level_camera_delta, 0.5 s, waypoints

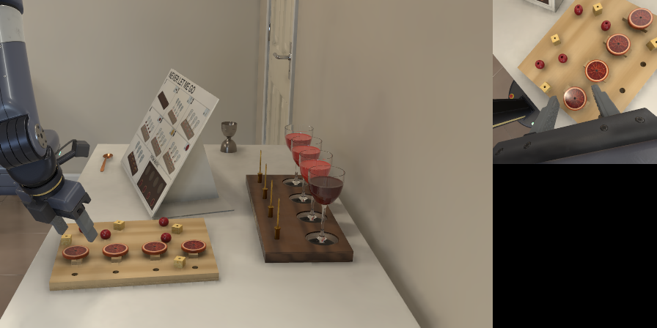R -295 455 987, 22 86 45, 90 -1 -43, 58. Base. Camera 1348, 1 31 95, 100 -3 0

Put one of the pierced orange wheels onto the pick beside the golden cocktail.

R488512497500499500500 B500500500
